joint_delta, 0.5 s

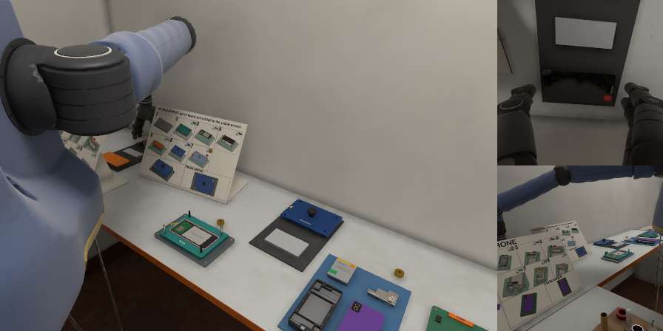R joints 95 10 -123 57 -64 21 88, 982 -90 46, 0 0 -100, 60 80 1, 152, tips 0 -91 177, 15 90 178, -15 89 178. Torso joints 731. Base. Camera -491 -471 695, 88 -6 -47, -5 -100 4

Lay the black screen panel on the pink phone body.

R486501501496507490499500t500499500i500500500m500501500 B500500500
